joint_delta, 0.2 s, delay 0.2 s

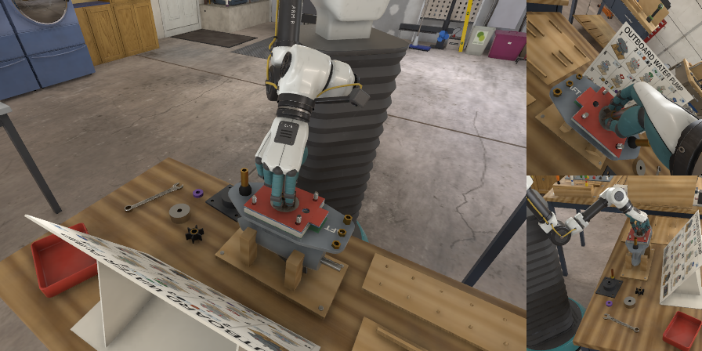R joints 16 8 100 -12 -84 31, 505 -329 206, 0 0 -100, 84 -55 0, 14, tips 16 32 124, 23 59 124, 6 63 125, -10 41 58, -21 41 52. Torso joints 450. Base. Camera 890 -466 562, -77 18 -61, 22 98 1

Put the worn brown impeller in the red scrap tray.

R536505540506427481486t500518494i499495499m500490496r499501499l500501499 B500500500
